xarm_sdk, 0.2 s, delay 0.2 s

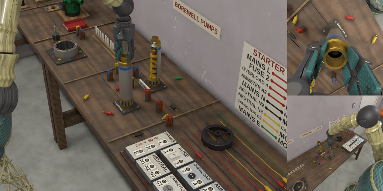R 674 -195 272, -1 0 -100, -36 93 0, 39. Base. Camera -387 -1409 1248, 56 58 -59, 72 -70 -1
arm.set_servo_cartesian([674.3, -195.3, 271.6, -179.9, -0.3, -159.2])
arm.set_gripper_position(295)
base.move(0.0, 0.0, 0.0)

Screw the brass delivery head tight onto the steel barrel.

arm.set_servo_cartesian([673.8, -193.6, 270.3, -180.0, -0.3, -159.2])
arm.set_gripper_position(395)
base.move(0.1, 0.0, 0.0)
